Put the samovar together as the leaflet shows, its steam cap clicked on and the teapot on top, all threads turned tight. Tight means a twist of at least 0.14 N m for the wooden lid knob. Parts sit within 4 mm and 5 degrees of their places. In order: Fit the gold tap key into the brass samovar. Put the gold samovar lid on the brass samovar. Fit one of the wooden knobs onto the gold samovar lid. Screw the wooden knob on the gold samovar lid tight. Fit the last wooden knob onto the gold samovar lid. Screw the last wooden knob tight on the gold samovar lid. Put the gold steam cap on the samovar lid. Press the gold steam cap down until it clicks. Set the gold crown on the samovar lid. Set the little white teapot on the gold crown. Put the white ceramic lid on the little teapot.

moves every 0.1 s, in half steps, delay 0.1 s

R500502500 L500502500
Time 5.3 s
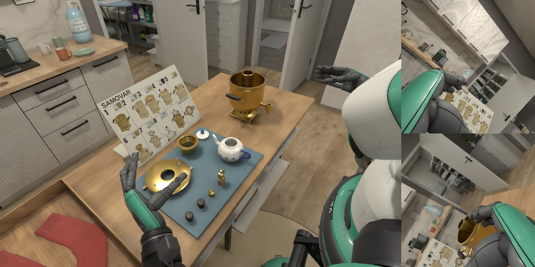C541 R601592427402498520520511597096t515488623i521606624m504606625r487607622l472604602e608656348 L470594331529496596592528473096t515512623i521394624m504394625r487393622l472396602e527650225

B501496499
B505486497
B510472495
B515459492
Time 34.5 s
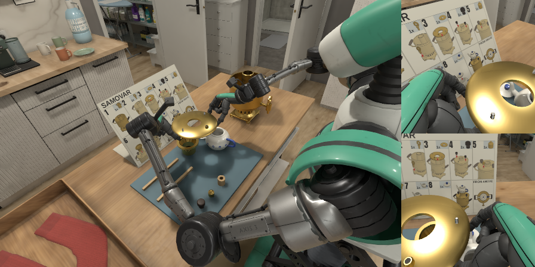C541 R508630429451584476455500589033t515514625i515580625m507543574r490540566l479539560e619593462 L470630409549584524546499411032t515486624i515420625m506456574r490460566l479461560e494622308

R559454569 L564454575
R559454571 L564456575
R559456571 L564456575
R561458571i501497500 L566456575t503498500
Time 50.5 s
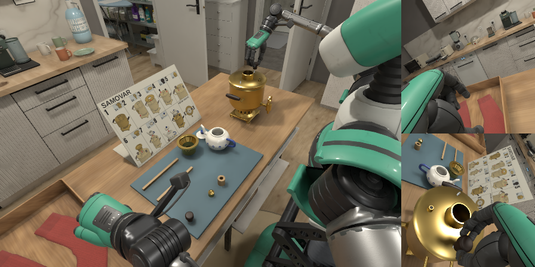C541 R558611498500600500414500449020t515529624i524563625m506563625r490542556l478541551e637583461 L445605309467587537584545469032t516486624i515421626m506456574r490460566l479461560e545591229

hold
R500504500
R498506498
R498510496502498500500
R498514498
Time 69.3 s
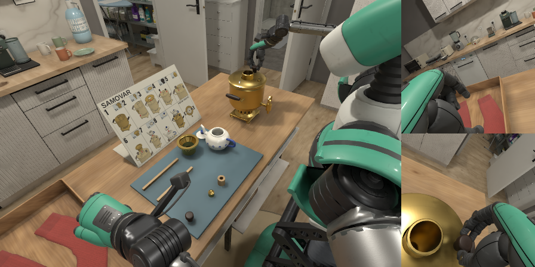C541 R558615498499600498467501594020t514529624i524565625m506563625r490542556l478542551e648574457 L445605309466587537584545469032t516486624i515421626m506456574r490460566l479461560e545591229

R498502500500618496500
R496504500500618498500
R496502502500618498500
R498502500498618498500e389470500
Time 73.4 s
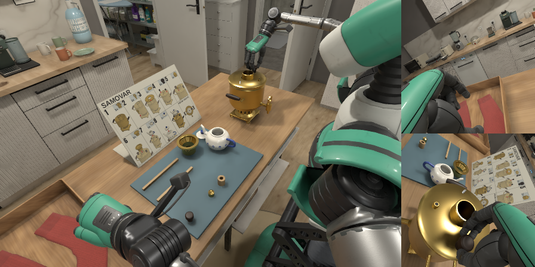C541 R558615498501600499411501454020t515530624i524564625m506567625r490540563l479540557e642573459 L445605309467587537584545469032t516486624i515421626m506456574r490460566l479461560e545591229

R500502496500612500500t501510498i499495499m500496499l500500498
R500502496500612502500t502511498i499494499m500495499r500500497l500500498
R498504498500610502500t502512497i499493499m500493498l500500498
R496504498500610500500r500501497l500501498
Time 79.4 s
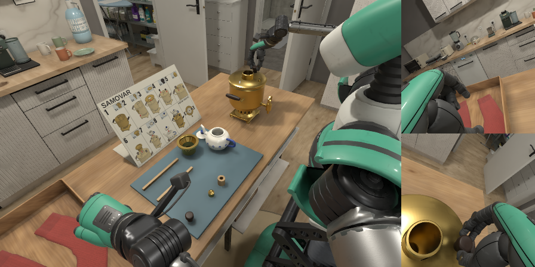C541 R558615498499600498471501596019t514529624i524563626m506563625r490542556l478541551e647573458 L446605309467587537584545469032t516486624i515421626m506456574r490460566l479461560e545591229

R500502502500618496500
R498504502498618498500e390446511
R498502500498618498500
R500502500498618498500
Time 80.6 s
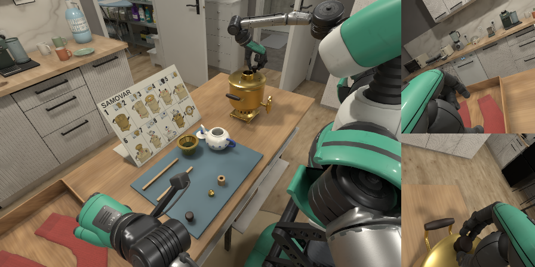C541 R558615498500600500600500507024t514526624i525565626m506565625r490543555l478542550e606559457 L445605309467587537584545469032t516486624i515421626m506456574r490460566l479461560e545591229

Rt500497500i500503500m500503500
Rt501498500i500504500m500503500r500499502l500499501
Rt501500500i499503499r501496504l501498505
Ri499501499r500499505l500498504
R500502500500488500500r500499503l501498506
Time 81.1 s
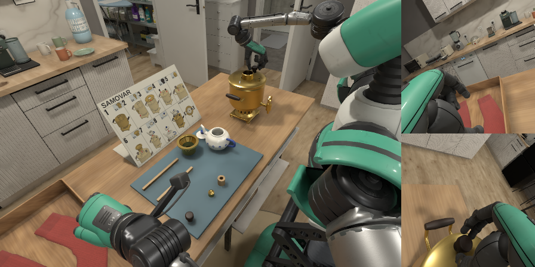C541 R558615498500600500600500507029t514524624i524569625m506569625r490540559l478540554e606559457 L445605309467587537584545469032t516486624i515421626m506456574r490460566l479461560e545591229

R500500500500448502500r500501505e536480500
R502500500500408502500l501499504
R502498498500386500500e586478501
R502500496500384500500r500500502
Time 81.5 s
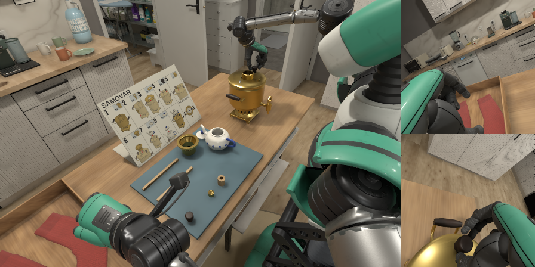C541 R558615498500600499582501557029t514525624i524569625m506569625r490541564l479539559e617556458 L445605309467587537584545469032t516486624i515421626m506456574r490460566l479461560e545591229

R500500498500384500500e606534509
R500502498500384500500r500499501e612564510
R500502500500384500500r500499501
R502502500500386500500
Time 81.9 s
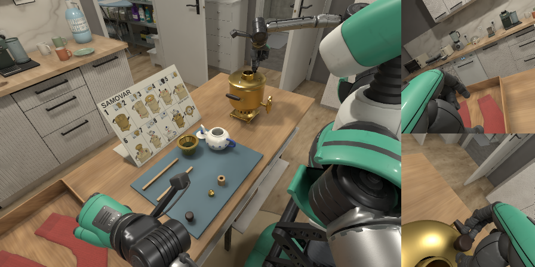C541 R557614498501600498515502599029t514525624i524569625m506569625r490540565l479539559e638565459 L445605309467587537584545469032t516486624i515421626m506456574r490460566l479461560e545591229

R502502500500386502500
R502502498500384502500
R502504500500384502500
R502504502500384500500
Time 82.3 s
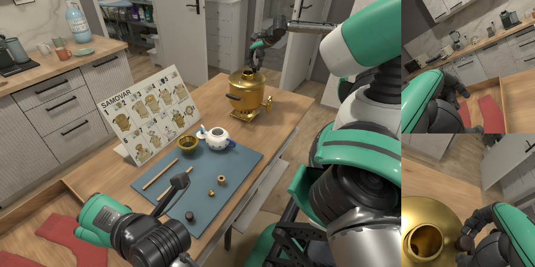C541 R558614497501600499439502579029t514525624i524569625m506569625r490540566l479539559e654577455 L445605309467587537584545469032t516486624i515421626m506456574r490460566l479461560e545591229

R502504502498388502500
R502504502498390502500
R502504502498390502500
R500504502498388500500t501502500i500498500m500497500
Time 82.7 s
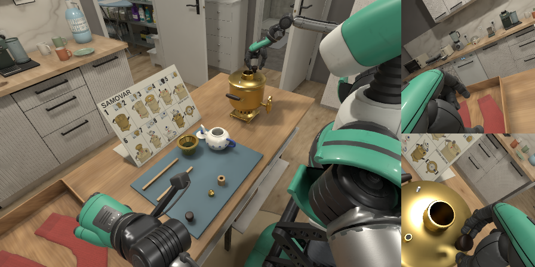C541 R558615498502600500401502514029t514525624i524569625m506569625r490540566l479539559e653578456 L445605309467587537584545469032t516486624i515421626m506456574r490460566l479461560e545591229

R500506504498386500500t501505500i500496500m500499500e423460526
R498504502498392502500i500496500
R498502502500428502500t500504500i500498500
R498502500500470502500t500499500i500499500m500499500
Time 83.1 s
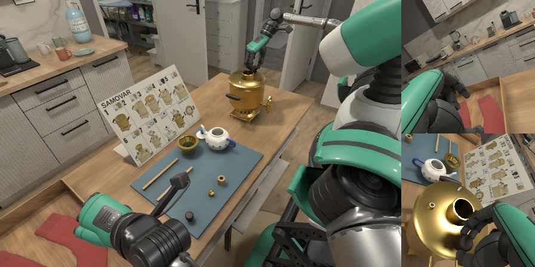C541 R558615498501600499414501448024t515528624i524566625m506568626r490540566l479539559e639572460 L445605309467587537584545469032t516486624i515421626m506456574r490460566l479461560e545591229

Rt500505499i500498500m500497499
Rt500510497i499496499m500495498r500500497l500501498
Rt500506499i500497499m500497499l501500497
R500504498500524500500t501506499i499496499m500496499r500500497l501500497
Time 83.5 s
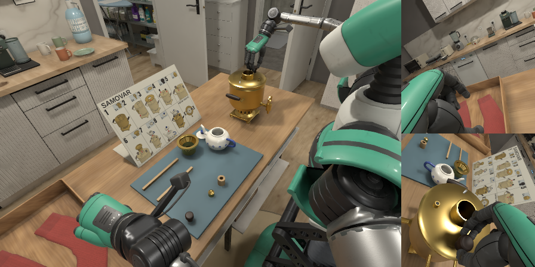C541 R558615498501600500416500446021t515530624i524565625m506567625r490540564l479539558e638572460 L446605309467587537584545469032t516486624i515421626m506456574r490460566l479461560e545591229

R500504498500566498500t501507498r500500497l501501497
R502504498502600500500t501509498l501500498
R502504498502612500500t501510497i500496498m500495498r500500497l500500498
R500504498502612502500t502512497i499494498m499494498r500500497l500500498
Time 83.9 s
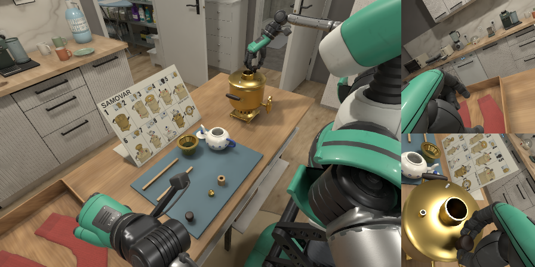C541 R558615498502600500400502501020t514530624i523565625m507566625r491540561l479539555e651577456 L445605309467587537584545469032t516486624i515421626m506456574r490460566l479461560e545591229

R496504498500612502500l500500498
R496504498500612500500t503512497i499494499m499493498r499501498l500501498
R496504500500614500500m500493498r499501498
R496504500500616500500
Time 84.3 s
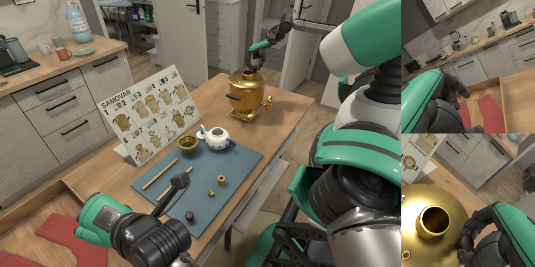C541 R558615497501600498429502571020t515531624i523565625m506566625r490541558l479540552e655579455 L445605309467587537584545469032t516486624i515421626m506456574r490460566l479461560e545591229

R496504500500618500500e442446518
R498504502500618498500i499494498r500501499l500501499
R500504502500618496500
R498506502500616496500e396440515
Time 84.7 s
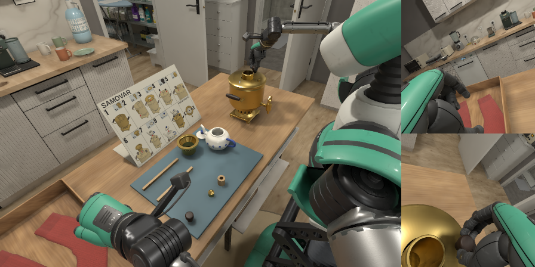C541 R557615498499600498503502600020t515530624i524564625m506566625r490541556l478541551e642569459 L445605309467587537584545469032t516486624i515421626m506456574r490460566l479461560e545591229

R498504502500616496500
R500504502500618498500r500502499l500501500
R500504504498618498500e392478499
R500504504498618498500
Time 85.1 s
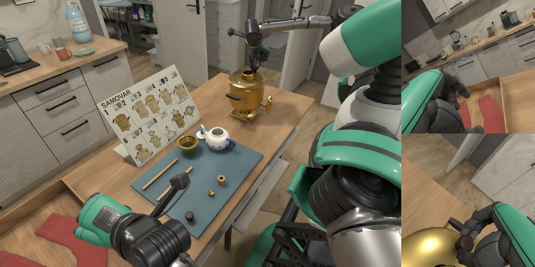C541 R557615498499600499574501567020t515530624i523564625m506566625r490543556l478542551e621562460 L445605309467587537584545469032t516486624i515421626m506456574r490460566l479461560e545591229

R500506502498618498500e399482485
R500504500498600498500t502508498i500497499m500496499e414474479
R500502500500558498500t500501500i500499500m500499500
Rt501499500i500501500m500501500
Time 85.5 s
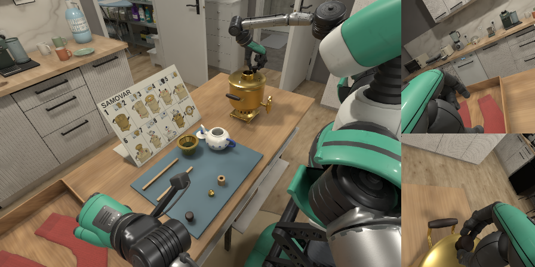C541 R557615499500600500600500508020t514530624i524564625m506567626r490543556l478542551e605559457 L445605309467587537584545469032t516486624i515421626m506456574r490460566l479461560e545591229

R500502500498504500500t501498500i499502500
Rt501498500i500503500m500502500
Rt501498500
Ri500501500
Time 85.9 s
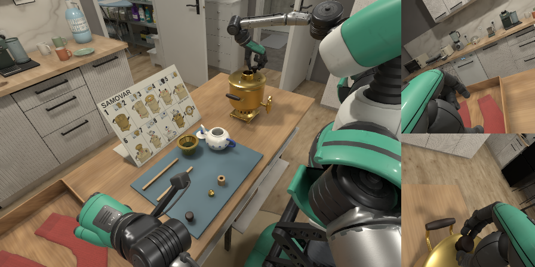C541 R557615499500600499600500506026t515527624i524567625m506569626r490543556l478542551e605559457 L445605309467587537584545469032t516486624i515421626m506456574r490460566l479461560e545591229

Rt500498500r500498502l500499502
R500502498500484500500i500501500r500499504l500499503
R502502498500444500500r500499503e538478500
R502500498500408500500t500499500r500497504l501498503
R502498496500392500500r500498504l501498503
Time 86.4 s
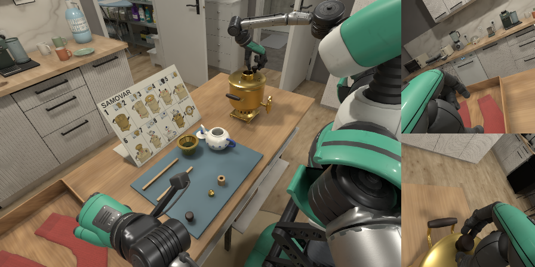C541 R557615499500600499595500530028t515526624i524568625m506569626r490542559l478541554e611556458 L445605309467587537584545469032t516486624i515421626m506456574r490460566l479461560e545591229

R502498496500390502500l500500503
R500500498500390502500r500500502l500500503e604524507
R500502498500390500500r500500502e606550507
R502504498500390500500r500500502e604570503
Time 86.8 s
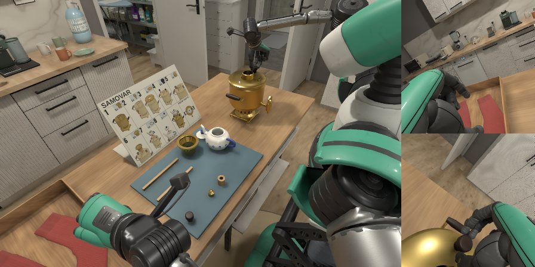C541 R557615498500600499547501588029t515525624i524568625m506569626r490540563l478540558e631561459 L445605309467587537584545469032t516486624i515421626m506456574r490460566l479461560e545591229

R504502498500392500500r500500502l501500501
R504502500500392500500
R502500500500390502500r500500501
R502504500500390502500l500499501
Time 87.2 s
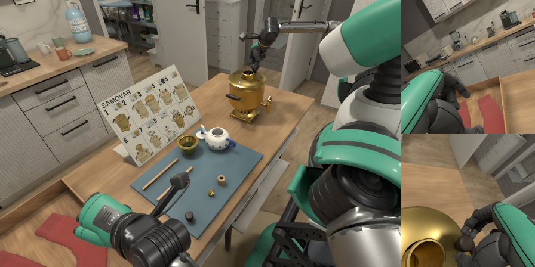C541 R558614498501600499473501596029t515525624i524568625m506569626r490540565l479540559e650574457 L445605309467587537584545469032t516486624i515421626m506456574r490460566l479461560e545591229

R502504500500390502500
R502504502500390500500
R502504502498390500500
R502506502498390500500
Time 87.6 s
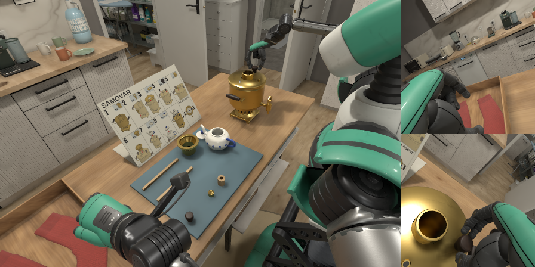C541 R558615498501600500413501550029t515525624i524568625m506569626r490540566l479539560e655579455 L445605309467587537584545469032t516486624i515421626m506456574r490460566l479461560e545591229

R500506502498388502500e458470516
R500506502498388502500
R498502504498404502500
R498504500500444502500
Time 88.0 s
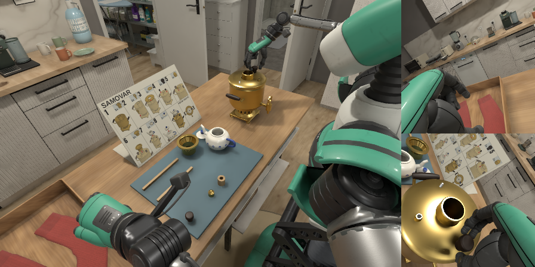C541 R558615498501600500403501477029t515525624i524568625m506569626r490540566l479539560e645574458 L445605309466587537584545469032t516486624i515421626m506456574r490460566l479461560e545591229

R498502500
R502500500500498500500
R502500500
hold
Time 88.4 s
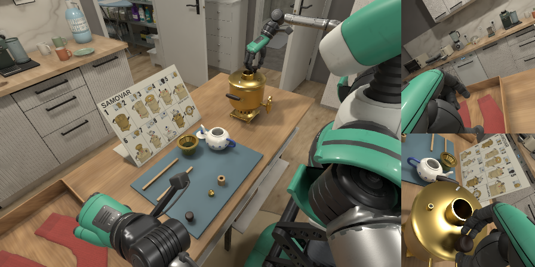C541 R558615498500600499408500462029t515525624i524568625m506569626r490540566l479539560e643573459 L445605309467587537584545469032t516486624i515421626m506456574r490460566l479461560e545591229

Rt500501500m500498499
R500504502t500505500i500497500m500494499
R500502504m500495500
Rt500504500i500496500m500496500
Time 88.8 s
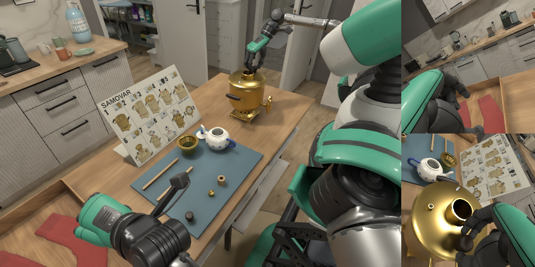C541 R558615498500600499408500462024t515528624i524567625m506566625r490540566l479539560e643573459 L445605309467587537584545469032t516486624i515421626m506456574r490460566l479461560e545591229

Rt500499500i500499500m500501500
Rt501510497i499496499m500495498l500501499
Rt502523492i498490497m500489495r500501498l501500498
Rt503528489i498487496m499487494r500500497l501500497
R500502500500506500500t502523492i498489497m499489496r500500497l501501497
R500502500500518500500t502523492i498488497r500500497l501500497
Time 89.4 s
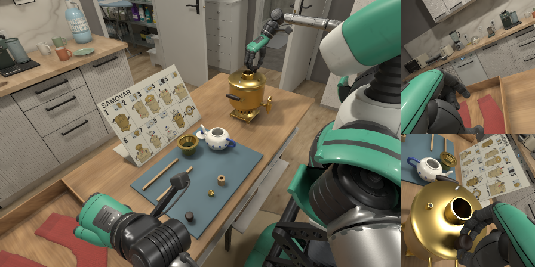C541 R558615499501600499408500462018t515531623i524565625m506564624r490540563l479539557e643573459 L445605309467587537584545469032t516486624i515421626m506456574r490460566l479461560e545591229

R500502500500528500500t503524491i498488496m500489495r500500497l500500498
R500502502500534500500t504527489i498486495m500487494r500500497l500500498
R500502502500534500500t506530487i498485494m500485493r500500497l500500498
R498502504502528500500t507532486l500501498
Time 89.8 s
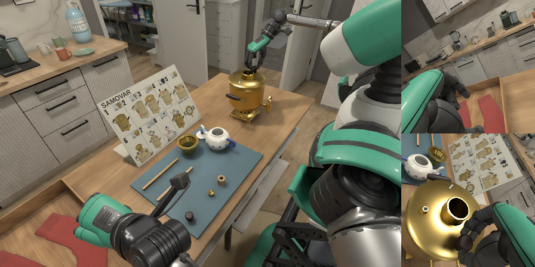C541 R558615498501600499402500480018t513531624i524564625m506564624r490540560l479539554e648575458 L445605309467587537584545469032t516486624i515421626m506456574r490460566l479461560e545591229

R498500504502520500500m500485493r500501498l500501498
R498500502500514500500i497485495
R500502502500510500500r499501498l500501498
R500502502500508500500
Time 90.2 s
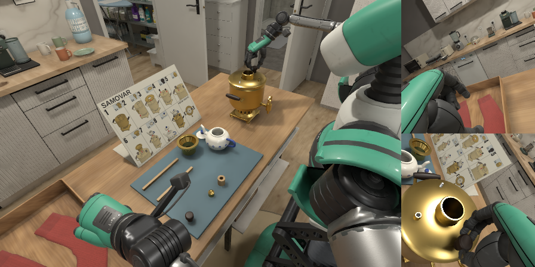C541 R558615499501600499400501493017t512531623i524564625m506564624r491541558l479540552e650576457 L445605309467587537584545469032t516486624i515421626m506456574r490460566l479461560e545591229

R500502500500498500500
Rt509531486r500502499l500501500
hold
hold
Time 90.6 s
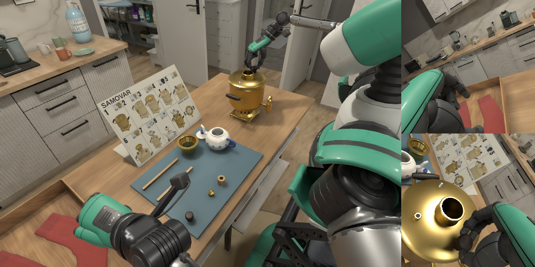C541 R558615499500600499400500493017t512532623i524564625m506564624r490542556l478542551e650576457 L445605309467587537584545469032t516486624i515421626m506456574r490460566l479461560e545591229

hold
R498502500500514500500t510531486i497484494
R498502500500526500500
R500502500500522500500
hold
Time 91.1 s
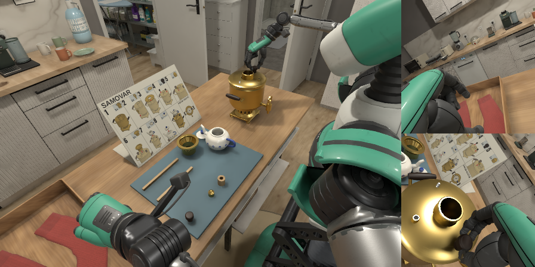C541 R558615498500600499400500503017t512531623i525564625m506564624r490543556l478542551e652577456 L446605309467587537584545469032t516486624i515421626m506456574r490460566l479461560e545591229

hold
hold
R498502502500472500500t511532486
R498502502500448500500t509525490i497488496m499488495
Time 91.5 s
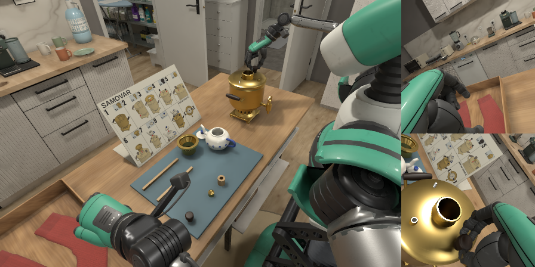C541 R558615498501600499400501503017t513531623i525564625m506563624r490543556l478542551e651576457 L446605309467587537584545469032t516486624i515421626m506456574r490460566l479461560e545591229

R496502502500456500500t502509498i499496499m500496499
Rt496500500i500499500m500501501
Rt495499500i501500500m501503501
Rt496499499i500501500m500503500
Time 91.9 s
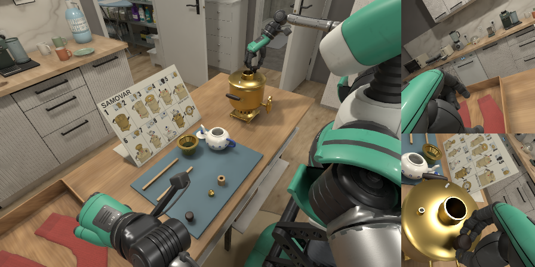C541 R558615499501600499402500479020t515529624i525566625m506563625r490543556l478542551e647575458 L445605309467587537584545469032t516486624i515421626m506456574r490460566l479461560e545591229

Rt498499499i500502499m500503499
Rt499498499i500503499m500504499
Rm500502500
Rt501497500i500501500r500499502l500499502
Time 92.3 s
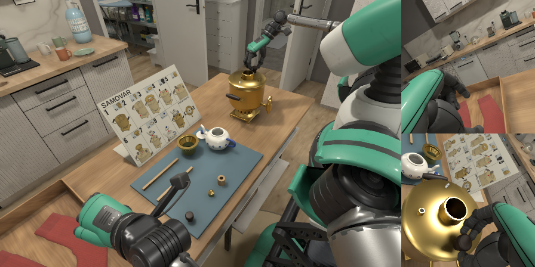C541 R558615499501600499402500479026t512527623i525568624m506568624r490543556l478542551e647575458 L445605309467587537584545469032t516486624i515421626m506456574r490460566l479461560e545591229

Rt502498501i499500501m500500501r500499504
Rr500497505l501498505
Ri499500501m500501501r500499506l501499503
Rt501500500m500501500r500500504
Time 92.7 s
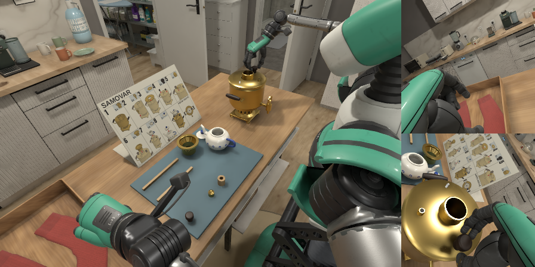C541 R558615499501600499402501479029t514525624i524569625m506568625r490540560l478540555e647575458 L445605309467587537584545469032t516486624i515421626m506456574r490460566l479461560e545591229

Rt501500500r500501503l501499503
R500492500r500500502
R500472500r500500502
R495460487t500496500i500503500m500503500l500500502
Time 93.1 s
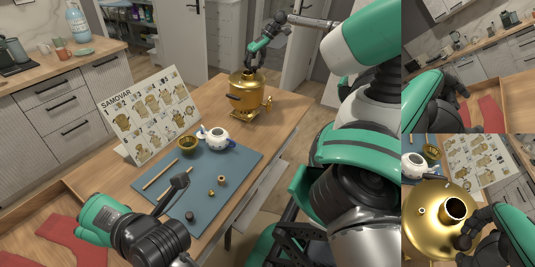C541 R558614499501600499402501479029t515525624i524569625m506569625r490541565l479539558e647575458 L445605309467587537584545469032t516486624i515421626m506456574r490460566l479461560e545591229

R485460466r500500501
R474472437m500503500
R463484412
R457496397e504494496
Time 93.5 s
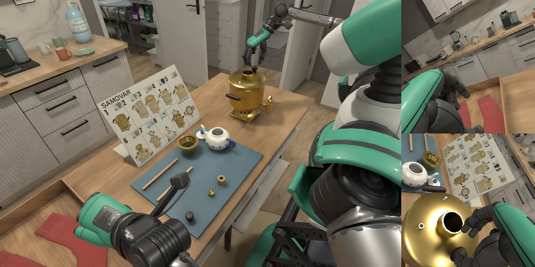C541 R554607490501600500402501479036t514521624i524572625m506572625r490541566l479539560e648574458 L445605309467587537584545469032t516486624i515421626m506456574r490460566l479461560e545591229

R455504393e502492498
R453512392e496488500
R453516394
R453520396
